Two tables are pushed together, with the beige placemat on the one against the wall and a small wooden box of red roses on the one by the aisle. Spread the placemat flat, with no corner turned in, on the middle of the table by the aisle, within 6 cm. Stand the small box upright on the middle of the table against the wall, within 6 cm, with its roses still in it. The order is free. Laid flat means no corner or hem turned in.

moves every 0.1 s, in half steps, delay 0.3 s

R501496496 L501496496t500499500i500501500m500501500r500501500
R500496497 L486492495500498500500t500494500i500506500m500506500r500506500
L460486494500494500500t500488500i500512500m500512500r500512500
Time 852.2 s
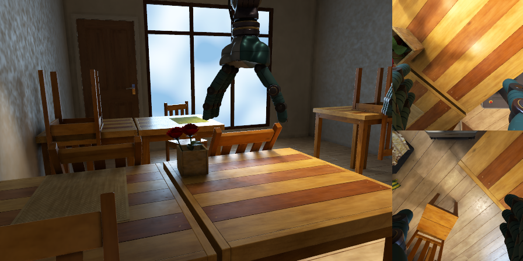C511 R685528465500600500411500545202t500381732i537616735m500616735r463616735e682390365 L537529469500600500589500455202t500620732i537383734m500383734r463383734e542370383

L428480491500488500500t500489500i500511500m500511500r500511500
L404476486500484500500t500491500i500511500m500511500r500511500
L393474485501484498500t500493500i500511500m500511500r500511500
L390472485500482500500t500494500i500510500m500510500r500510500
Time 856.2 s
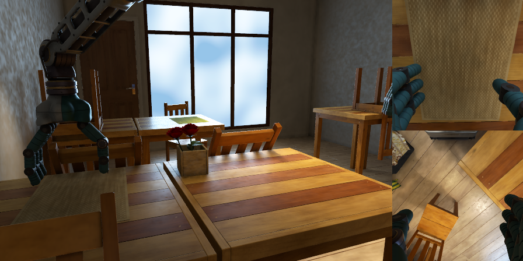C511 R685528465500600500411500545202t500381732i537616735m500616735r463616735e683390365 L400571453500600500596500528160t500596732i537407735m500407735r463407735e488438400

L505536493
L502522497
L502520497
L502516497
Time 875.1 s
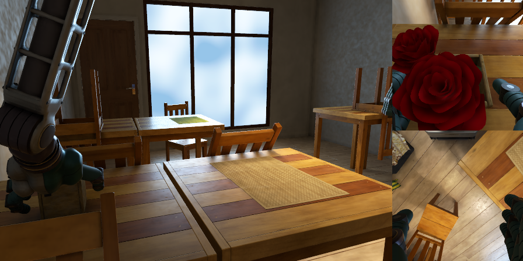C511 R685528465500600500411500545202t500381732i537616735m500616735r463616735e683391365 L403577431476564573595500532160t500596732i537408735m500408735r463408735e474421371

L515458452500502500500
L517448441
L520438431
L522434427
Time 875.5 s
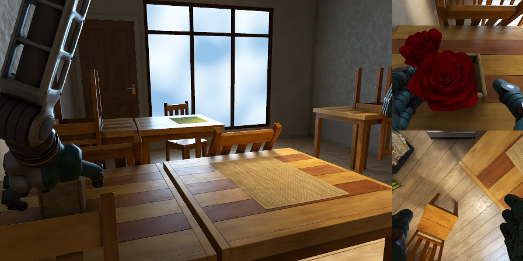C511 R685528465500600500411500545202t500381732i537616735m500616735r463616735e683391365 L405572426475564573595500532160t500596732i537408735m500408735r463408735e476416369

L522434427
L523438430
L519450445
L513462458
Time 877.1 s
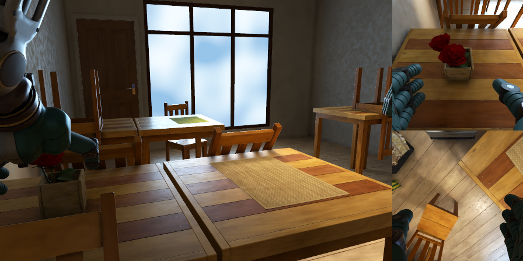C511 R685528465500600500411500545202t500381732i537616735m500616735r463616735e683391365 L413550400476564573595500531160t500596732i537408735m500408735r463408735e483396357

hold
hold
hold
hold
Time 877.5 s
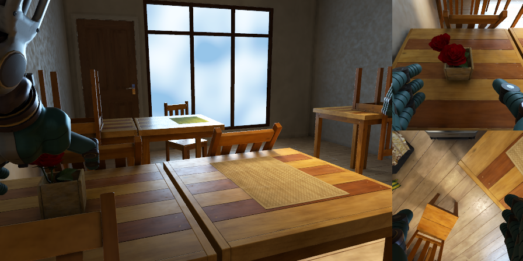C511 R685528465500600500411500545202t500381732i537616735m500616735r463616735e683391365 L413550400476564573595500531160t500596732i537408735m500408735r463408735e484396357

hold
hold
hold
hold
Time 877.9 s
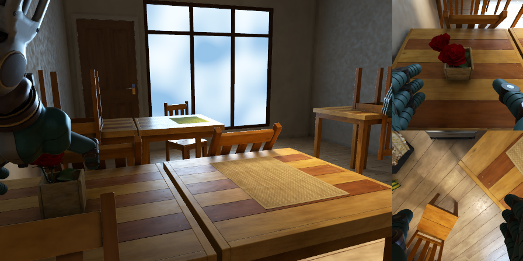C511 R685528465500600500411500545202t500381732i537616735m500616735r463616735e683391365 L413550400476564573595500531160t500596732i537408735m500408735r463408735e484396357

done
